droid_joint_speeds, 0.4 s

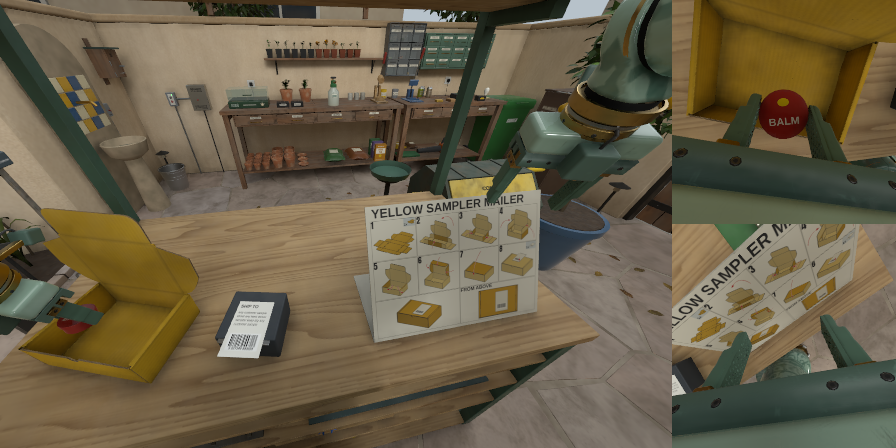R joints 135 58 -96 112 141 -121 108, 473 -290 339, 31 -7 -95, -23 -97 0, 76. L joints 111 99 -101 122 110 -89 41, 396 464 140, 29 -3 -96, -14 -99 -1, 49. Torso joints 285. Base. Head 0 37. Camera 174 0 514, 80 0 -60, 0 -100 0

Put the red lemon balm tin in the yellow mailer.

[0.00, 0.00, 0.00, 0.00, 0.00, 0.00, 0.00, 0.31, -0.06, 0.08, -0.13, -0.02, -0.18, 0.25, -0.18, 0.59, 0.000, 0.000, 0.000, 0.000, 0.00, 0.00]
